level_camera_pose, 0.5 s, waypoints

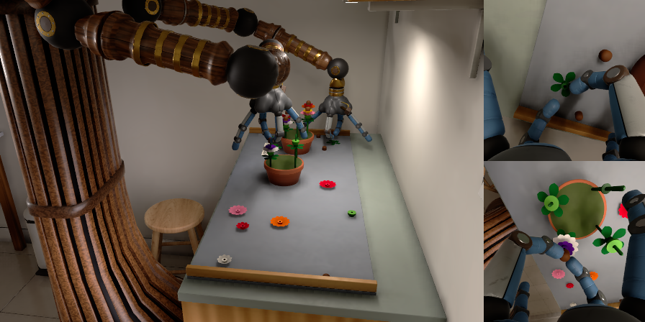R 77 504 1281, 0 100 0, 35 0 -94, 13, tips 0 -15 163, 121 0 174, 0 17 163, -121 0 174. L 360 636 1639, 0 100 0, -52 0 -85, 31, tips 0 25 162, 146 0 158, 0 -26 163, -146 0 157. Base. Camera 1511, -1 41 91, 100 3 0
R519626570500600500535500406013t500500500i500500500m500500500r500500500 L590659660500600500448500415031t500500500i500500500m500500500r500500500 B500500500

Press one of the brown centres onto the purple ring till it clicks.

R519626570500600500535500406000t500503498m500496497r499500500 L590659660500600500448500415032m500499500r501500501
